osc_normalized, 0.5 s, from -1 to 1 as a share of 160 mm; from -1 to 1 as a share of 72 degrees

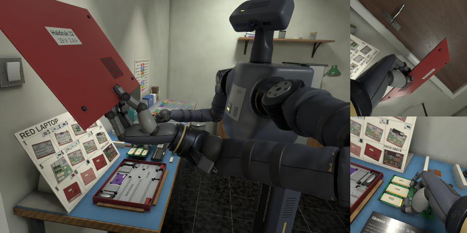R 474 -316 24, 13 47 -87, 97 -24 2, 23, tips 17 20 107, 17 73 108, 6 44 66, -9 41 58, -21 40 53. L 482 321 443, 49 -14 86, -86 3 50, 0, tips 15 -41 124, 20 -53 125, 4 -51 125, -12 -49 118, -28 -53 108. Base. Camera 416 723 522, -11 -95 -29, -99 10 4

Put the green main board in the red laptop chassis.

[0.012, 0.429, 0.128, 0.000, 0.000, 0.000, 0.82, -0.003, -0.016, 0.001, -0.008, 0.014, 0.008, 0.000, 0.007, -0.005, -0.007, 0.005, 0.008, 0.000, 0.000, 0.000, 0.000, 0.000, 0.000, 0.000, 0.000, 0.000, 1.00, 0.000, 0.000, 0.000, 0.000, 0.000, 0.000, 0.000, 0.000, 0.000, 0.000, 0.000, 0.000, 0.000, 0.000, 0.000, 0.000, 0.000, 0.000]
